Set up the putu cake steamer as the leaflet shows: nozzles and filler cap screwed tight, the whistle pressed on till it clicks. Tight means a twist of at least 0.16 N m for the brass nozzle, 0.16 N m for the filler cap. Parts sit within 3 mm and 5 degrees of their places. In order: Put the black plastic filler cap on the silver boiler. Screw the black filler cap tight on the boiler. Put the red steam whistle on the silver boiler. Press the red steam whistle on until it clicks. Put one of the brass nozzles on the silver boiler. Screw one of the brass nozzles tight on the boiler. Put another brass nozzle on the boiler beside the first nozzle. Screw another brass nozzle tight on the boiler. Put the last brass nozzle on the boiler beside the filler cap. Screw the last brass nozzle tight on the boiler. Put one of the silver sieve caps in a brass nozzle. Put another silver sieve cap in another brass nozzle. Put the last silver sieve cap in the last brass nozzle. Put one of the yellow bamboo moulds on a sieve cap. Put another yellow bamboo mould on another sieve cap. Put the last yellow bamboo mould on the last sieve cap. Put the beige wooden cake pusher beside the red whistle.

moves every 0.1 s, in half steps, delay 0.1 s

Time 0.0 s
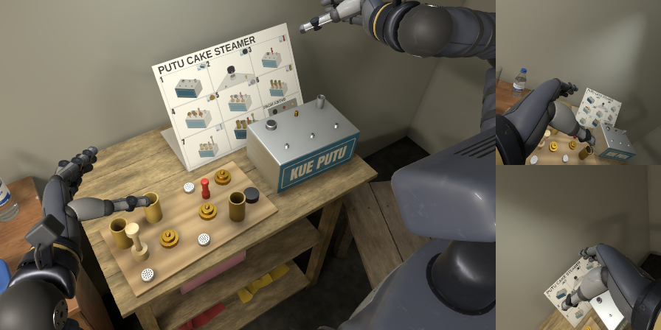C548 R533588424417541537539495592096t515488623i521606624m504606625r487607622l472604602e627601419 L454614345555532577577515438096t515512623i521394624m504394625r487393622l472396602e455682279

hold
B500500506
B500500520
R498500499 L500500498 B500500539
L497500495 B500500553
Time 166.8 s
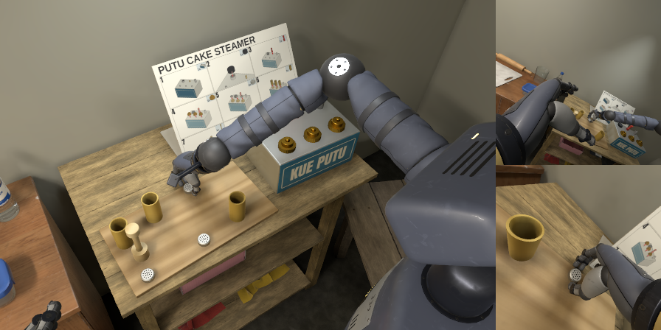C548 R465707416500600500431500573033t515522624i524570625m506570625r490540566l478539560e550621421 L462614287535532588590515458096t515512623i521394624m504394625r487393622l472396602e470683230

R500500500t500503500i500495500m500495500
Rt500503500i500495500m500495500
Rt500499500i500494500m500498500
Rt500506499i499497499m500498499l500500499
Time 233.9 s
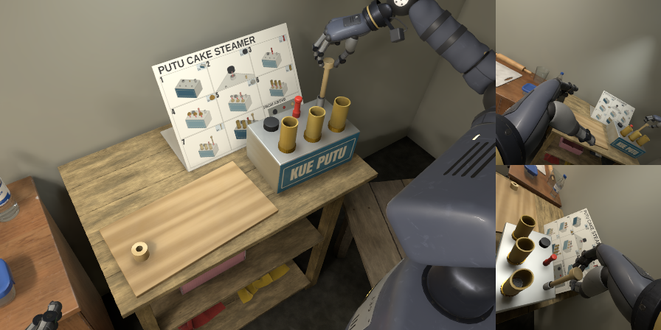C548 R554647472484598513401484502023t515528624i523565625m506565625r490543556l478542550e640632420 L462614287535532588590516458096t515512623i521394624m504394625r487393622l472396602e469683230

hold
hold
hold
R500506500
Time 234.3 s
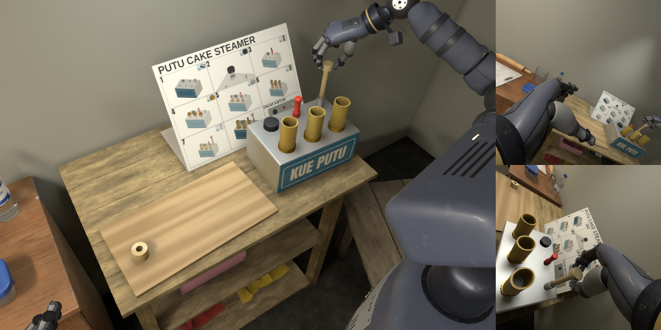C548 R554648472484598513401484502023t515528624i523565625m506565625r490543556l478542550e641632419 L462614287535532588590515458096t515512623i521394624m504394625r487393622l472396602e469683230

R500512500
R500516500
R500518500
R500518500
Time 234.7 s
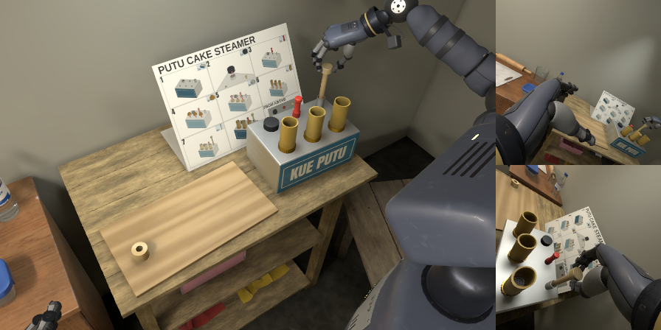C548 R554651472484598513401484502023t515528624i523565625m506565625r490543556l478542550e641632419 L462614287535532588590515458096t515512623i521394624m504394625r487393622l472396602e469683230

R500516500
R500514500
R500512498t501513497i499493498m500494498
R500510498t500504499i500498499m500498499
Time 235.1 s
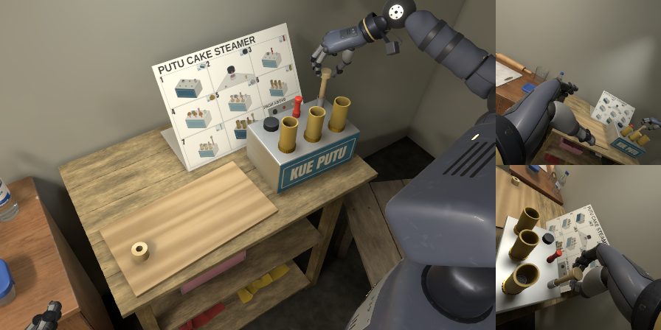C548 R554655472484598513401484502023t515528624i523565625m506565625r490543556l478542550e642632418 L462614287535532588590515458096t515512623i521394624m504394625r487393622l472396602e469683230

R500506500t500499500i500501500m500501500
Rt500498500i500502500m500502500
Rt500497500i500504500m500503500
R500500500t500496500i500504500m500504500
